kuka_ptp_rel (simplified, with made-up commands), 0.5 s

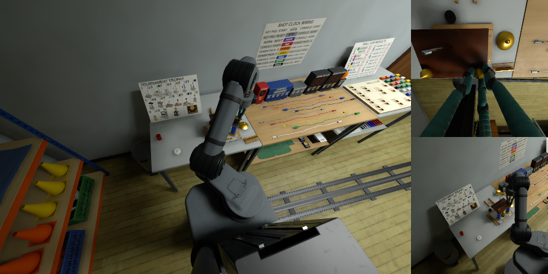R joints -32 75 42 85 -17 62 80, 503 -211 955, 0 0 -100, 64 -77 0, 26. Torso joints 792. Base. Head -17 56. Camera 8 148 1614, 53 -16 -83, -29 -96 0

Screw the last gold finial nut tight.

PTP_REL {A1 -4.33, A2 4.74, A3 2.24, A4 -4.54, A5 -0.92, A6 2.95, A7 60.33}
GRIP(16.1)
